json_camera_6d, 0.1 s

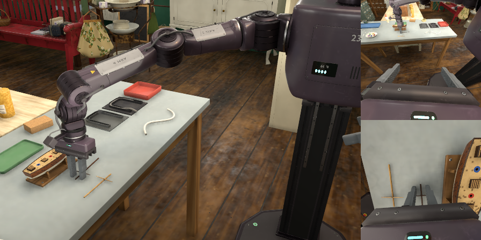R -306 161 1030, -3 92 40, -93 -18 33, 24. L 382 20 743, -68 25 69, 62 -33 72, 110. Camera 642, 0 -88 -47
{"right": {"position": [-0.306, 0.161, 1.030], "rotation": [-0.375, 0.357, -0.856, -0.926, -0.177, 0.332], "gripper": 0.024}, "left": {"position": [0.382, 0.020, 0.743], "rotation": [-0.403, -0.913, -0.067, 0.617, -0.325, 0.717], "gripper": 0.110}}

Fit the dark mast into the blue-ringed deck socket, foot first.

{"right": {"position": [-0.305, 0.162, 1.030], "rotation": [-0.375, 0.365, -0.852, -0.926, -0.179, 0.331], "gripper": 0.000}, "left": {"position": [0.381, 0.020, 0.743], "rotation": [-0.402, -0.913, -0.067, 0.617, -0.324, 0.717], "gripper": 0.110}}
